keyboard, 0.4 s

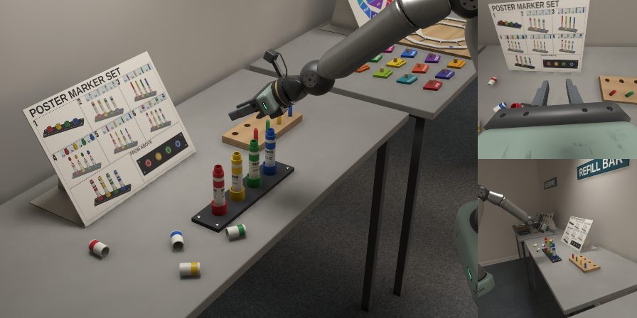R -10 717 1443, -77 53 35, 42 1 91, 34. Base. Camera 1712, -1 51 86, 100 1 0

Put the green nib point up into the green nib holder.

> d31 f19 w89 k7 e5 l13
